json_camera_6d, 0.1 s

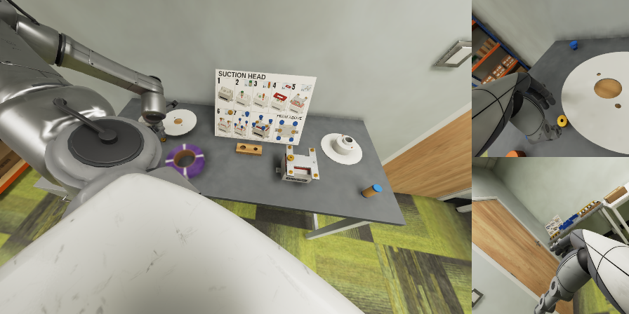R 577 252 185, 34 -68 65, 94 25 -24, 104, tips 9 -10 133, 25 112 135, 7 113 135, -11 113 131. L -364 -115 746, 0 55 84, 86 43 -29, 41, tips 14 -22 134, 26 -79 135, 7 -79 135, -11 -44 72. Base. Head 38 57. Camera 620, 0 -55 -84
{"right": {"position": [0.577, 0.252, 0.185], "rotation": [-0.003, -0.696, -0.718, 0.939, 0.245, -0.241], "gripper": 0.104, "thumb": [0.009, -0.010, 0.133], "index": [0.025, 0.112, 0.135], "middle": [0.007, 0.113, 0.135], "ring": [-0.011, 0.113, 0.131]}, "left": {"position": [-0.364, -0.115, 0.746], "rotation": [0.518, -0.715, 0.469, 0.855, 0.432, -0.286], "gripper": 0.041, "thumb": [0.014, -0.022, 0.134], "index": [0.026, -0.079, 0.135], "middle": [0.007, -0.079, 0.135], "ring": [-0.011, -0.044, 0.072]}, "base": [0.000, 0.000, 0.000], "head": [0.664, 0.987]}

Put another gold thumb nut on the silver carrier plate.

{"right": {"position": [0.577, 0.252, 0.185], "rotation": [-0.003, -0.695, -0.719, 0.939, 0.246, -0.241], "gripper": 0.104, "thumb": [0.009, -0.010, 0.133], "index": [0.025, 0.112, 0.135], "middle": [0.007, 0.113, 0.135], "ring": [-0.011, 0.113, 0.131]}, "left": {"position": [-0.363, -0.109, 0.754], "rotation": [0.522, -0.713, 0.468, 0.853, 0.436, -0.288], "gripper": 0.041, "thumb": [0.014, -0.022, 0.134], "index": [0.026, -0.079, 0.135], "middle": [0.007, -0.080, 0.135], "ring": [-0.011, -0.044, 0.072]}, "base": [0.000, 0.000, 0.000], "head": [0.662, 0.987]}
